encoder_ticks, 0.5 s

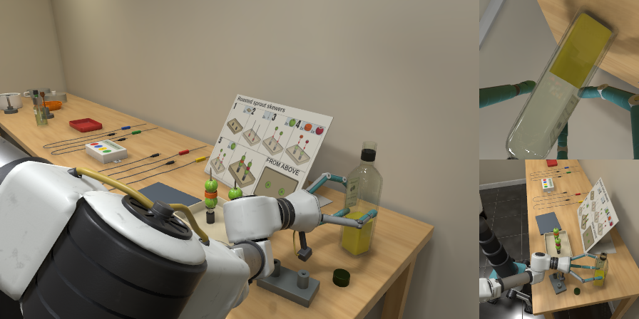R joints 62 46 -102 90 -41 -46 35, 764 -157 115, 97 16 -17, -16 99 0, 59, tips 0 -43 198, 25 21 198, -25 20 198. Torso joints 427. Camera 288 -672 474, 33 87 -36, 93 -36 0
2753,2570,882,3073,1577,1524,2442,59,0,-43,198,25,21,198,-25,20,198,427

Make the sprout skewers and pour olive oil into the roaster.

2753,2571,882,3074,1576,1523,2441,38,0,-6,189,3,-10,188,-2,-10,187,427
